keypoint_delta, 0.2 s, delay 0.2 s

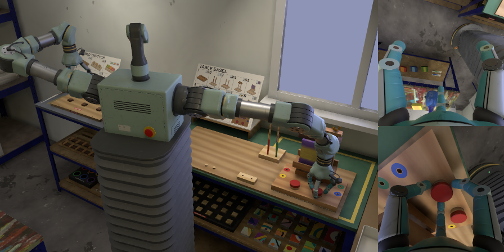R 529 1068 1249, -1 100 -2, -100 -1 4, 49, tips 0 -31 146, 29 16 146, -29 17 146. L -562 690 1645, 0 100 0, 99 0 17, 142, tips 0 82 147, 71 -41 147, -71 -41 147. Base. Camera 1131, -1 50 86, 100 3 0

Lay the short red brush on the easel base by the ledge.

R499489500505500500496500500t500497500i500500500m499500501 L500500500500500500500500500 B500500500
